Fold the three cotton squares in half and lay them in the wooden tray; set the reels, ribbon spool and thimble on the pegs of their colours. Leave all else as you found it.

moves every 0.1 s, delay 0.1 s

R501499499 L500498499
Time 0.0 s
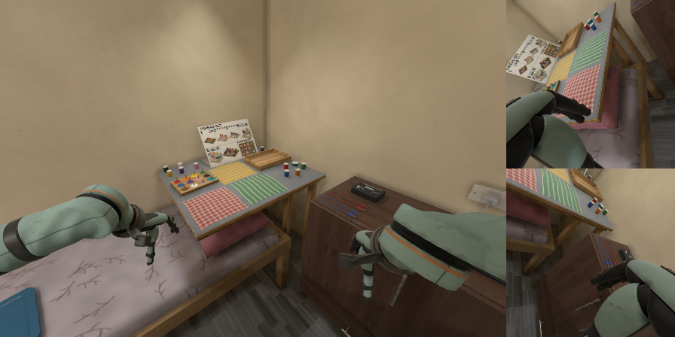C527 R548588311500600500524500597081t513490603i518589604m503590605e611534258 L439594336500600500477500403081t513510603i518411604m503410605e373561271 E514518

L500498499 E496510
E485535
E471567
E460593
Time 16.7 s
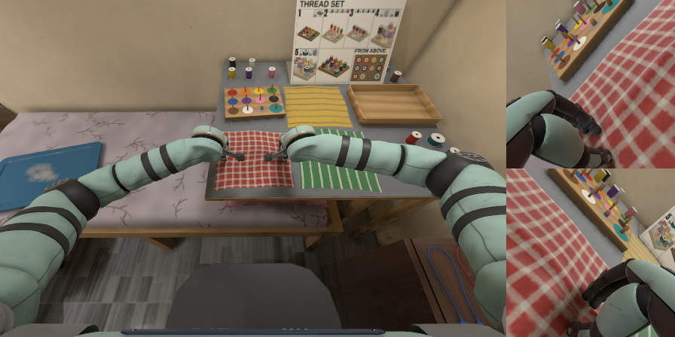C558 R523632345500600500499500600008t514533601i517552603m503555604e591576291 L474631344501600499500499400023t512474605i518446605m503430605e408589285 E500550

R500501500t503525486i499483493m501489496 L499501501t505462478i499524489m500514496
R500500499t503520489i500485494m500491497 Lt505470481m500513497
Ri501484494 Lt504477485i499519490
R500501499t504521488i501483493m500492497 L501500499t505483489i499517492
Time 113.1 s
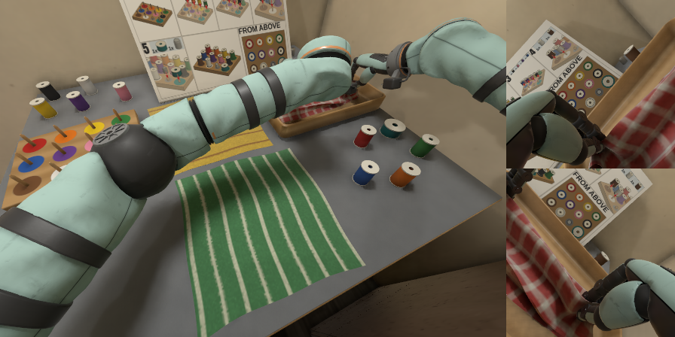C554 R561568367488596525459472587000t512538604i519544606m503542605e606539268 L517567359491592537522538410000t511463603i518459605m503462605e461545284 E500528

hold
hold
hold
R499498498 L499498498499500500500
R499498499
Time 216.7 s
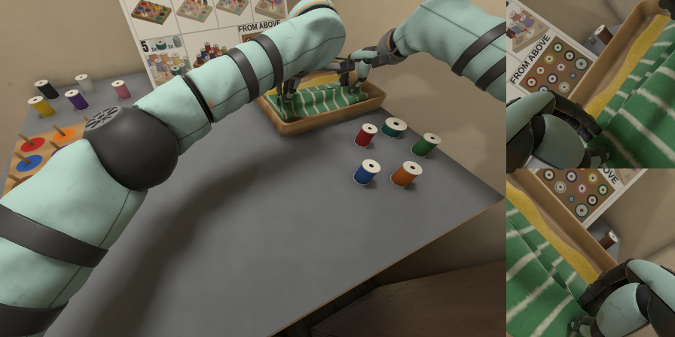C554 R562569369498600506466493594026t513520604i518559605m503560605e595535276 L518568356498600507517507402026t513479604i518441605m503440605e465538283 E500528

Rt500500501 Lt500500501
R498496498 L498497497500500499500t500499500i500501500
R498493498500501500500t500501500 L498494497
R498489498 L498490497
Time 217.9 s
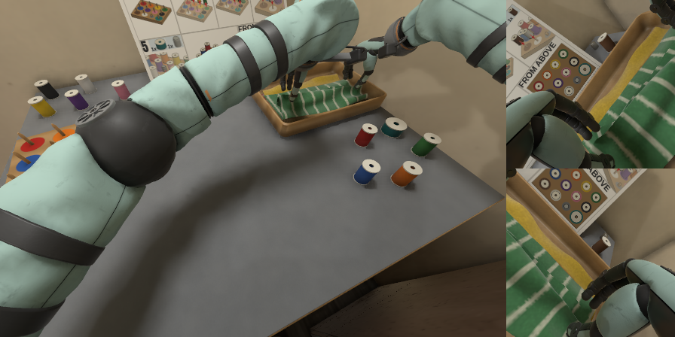C554 R562563366498600507469493595028t513519604i518560605m503560605e599532273 L521563352499600507517507402029t513481605i518440606m503440606e465536283 E500528

R501498488500502500500 L506498486
R501498490 L505499488
R501498492 L503499490
R500498494 L501498492
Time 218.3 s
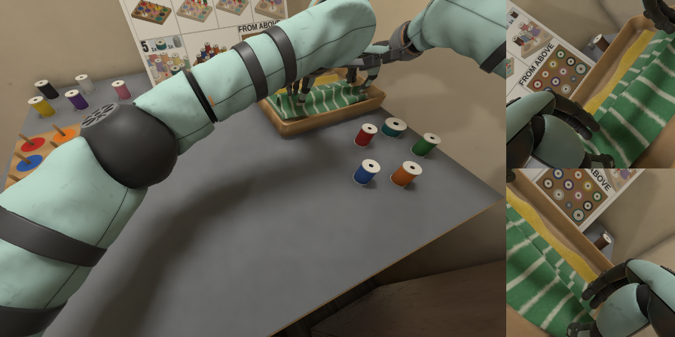C554 R562563362498600507471492595028t513519604i518560605m503560605e603531270 L524563347499600507518507402029t513481605i518440606m503440606e465537283 E500528

hold
L499498498
hold
hold
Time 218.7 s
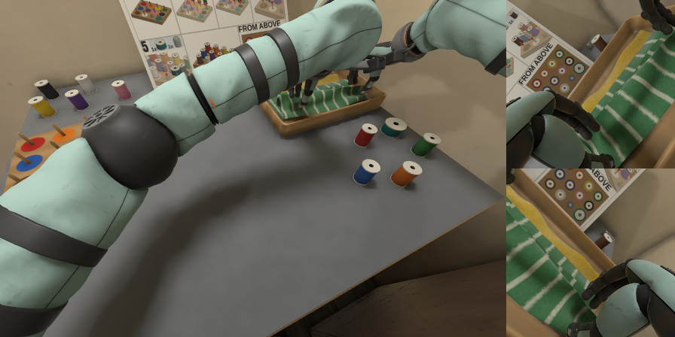C554 R563563361498600507470493595028t513519604i518560605m503560605e603531269 L524563346499600507518507402029t513481605i518440606m503440606e465537283 E500528

R496497501 L497498502
R492497503499499500500 L495498506
R489498505 L493497509
R488498506499499499500 L492497511
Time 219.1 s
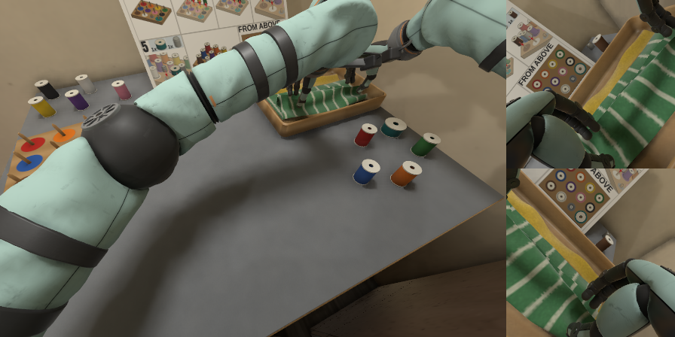C554 R560563363498600506470494595028t513519604i518560605m503560605e600531272 L523563349499600506518507402029t513481605i518440606m503440606e465536283 E500528

R488497505499498499500 L492497511
R490497504499498499500 L492497509
R493498502499499499500 L494497507501501500500
R495499501499499499500 L495498505
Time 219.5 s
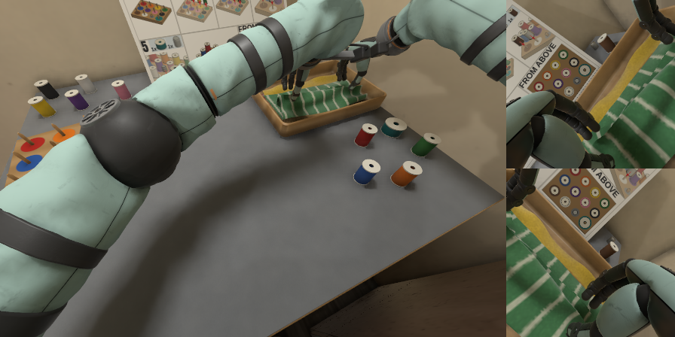C554 R556563365499600504467496594028t513519604i518560605m503560605e596531275 L520562354499600507517507402029t513481605i518440606m503440606e466535282 E500528

R496501500 L496498503
R498503499500500500500 L497498501
R498507498 L498498500
R498511498 L498499500
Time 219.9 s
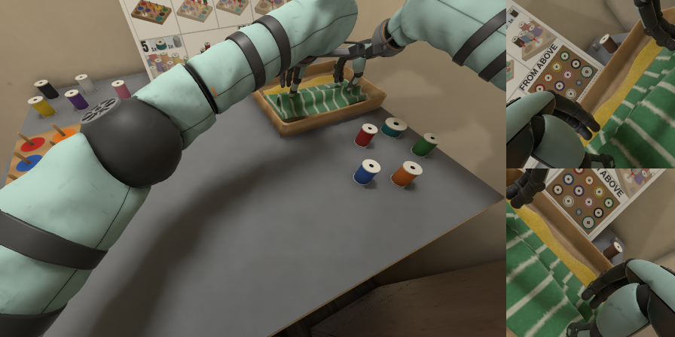C554 R555565365499600503467497594028t513519604i518560605m503560605e595532275 L520562356499600507517507402029t513481605i518440606m503440606e467535282 E500528

R499512498499500500500e497505502 L497499500
R499511498
R499508498
R499506498
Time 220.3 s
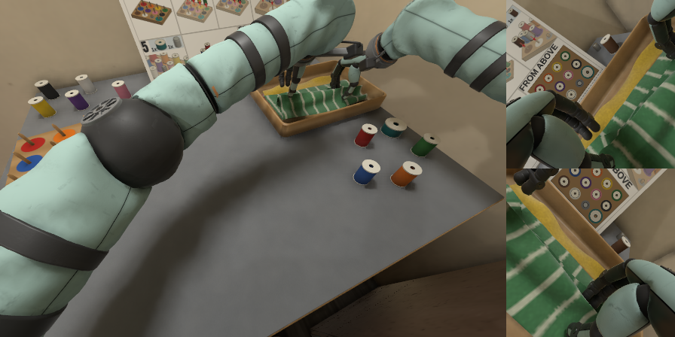C554 R555571365499600502467498594028t513519604i518560605m503560605e596534275 L519563357499600507517507402029t513481605i518440606m503440606e467535282 E500528

hold
R499499499
hold
Ri500499500
hold
R499499498
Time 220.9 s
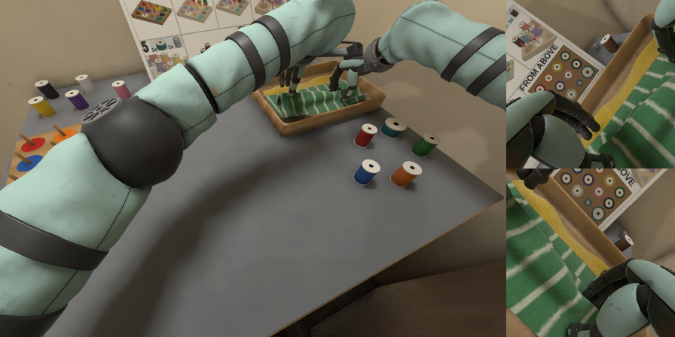C554 R555572365499600502467498594028t513519604i518559605m503560605e595535275 L519563357499600507517507402029t513481605i518440606m503440606e467535282 E500528

R499500498
R499500499
Rm500500501
hold
Ri500500501
Ri500504500m500504500
Ri500517500m500515500
Ri500516501m500521502
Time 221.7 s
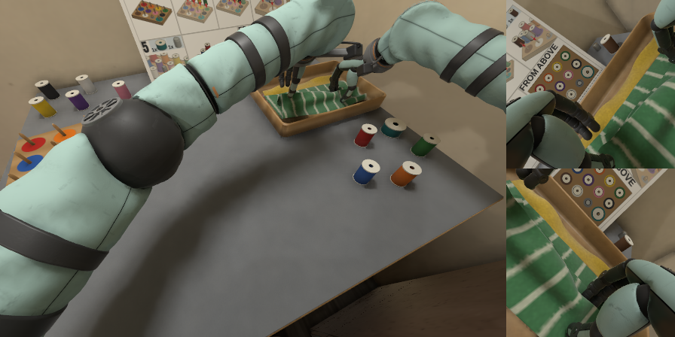C554 R555572365499600502467497594032t513519604i518564605m503563605e595535276 L519563357499600507517507402029t513481605i518440606m503440606e467535282 E500528

Ri500515500m500521501
Ri500510500m500520499
Ri500509499m500516498
Ri500507499
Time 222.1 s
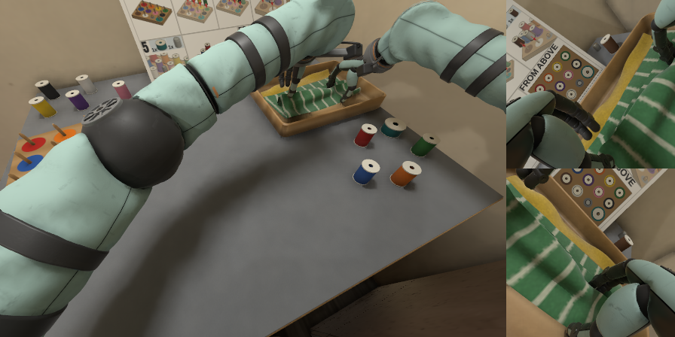C554 R555572365499600502467497594053t513519604i518581606m503587605e596535276 L519563357499600507517507402029t513481605i518440606m503440606e467535282 E500528

Ri500507499
Ri500506499m500502500
Ri500506498
hold
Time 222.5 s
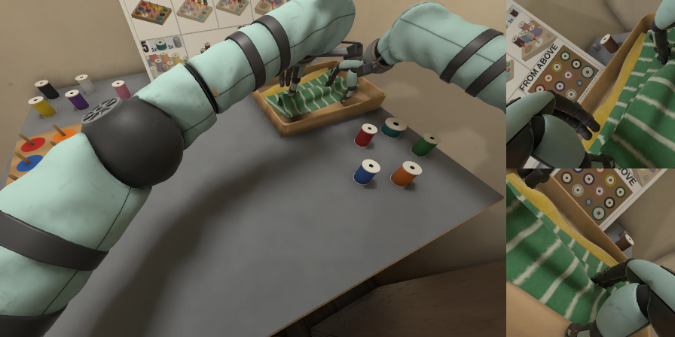C554 R555573365499600502467498594059t513519604i518589604m503592605e596535276 L519563357499600507517507402029t513481605i518440606m503440606e467535282 E500528

hold
R499498499499500499500
R499497499497500498500
R499496499496500498500
R499496499495500498500
